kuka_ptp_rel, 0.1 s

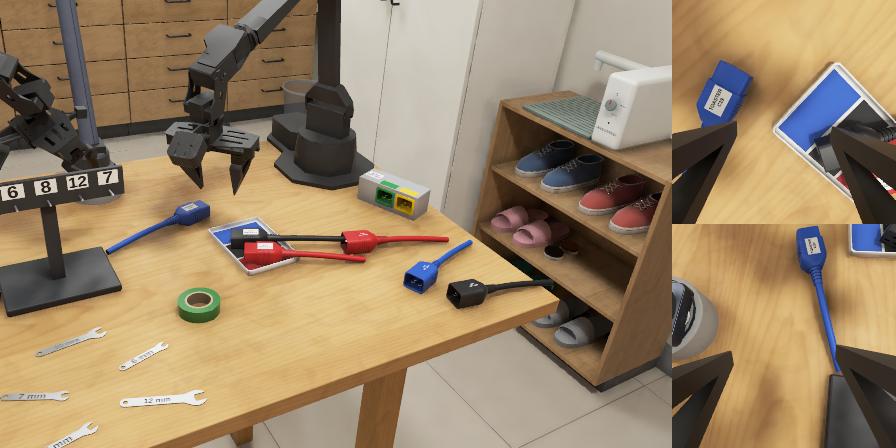R joints 71 3 112 22 41 137, 153 -41 123, -9 49 -87, 98 19 0, 66. L joints 62 8 106 1 73 16, 220 157 90, -7 10 -99, 72 69 2, 60. Camera 1174 -227 619, -72 48 -50, 51 86 8

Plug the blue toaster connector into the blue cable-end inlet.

L: PTP_REL {A1 -4.38, A2 -0.11, A3 0.08, A4 1.23, A5 1.07, A6 4.33}
L: GRIP(59.7)
